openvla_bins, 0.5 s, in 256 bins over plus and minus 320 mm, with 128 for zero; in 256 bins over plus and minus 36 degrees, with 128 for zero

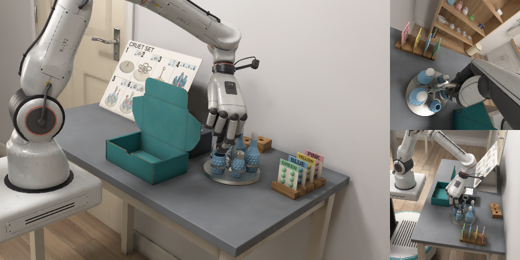R 80 34 1312, -23 85 47, 28 52 -81, 3, tips 22 53 177, 34 76 179, 9 79 178, -14 59 85, -31 57 77. Base. Camera 1388, 8 -94 -35

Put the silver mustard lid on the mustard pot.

127 131 128 129 128 128 0 128 128 128 128 128 128 128 128 128 128 128 128 128 128 128 128 128 128
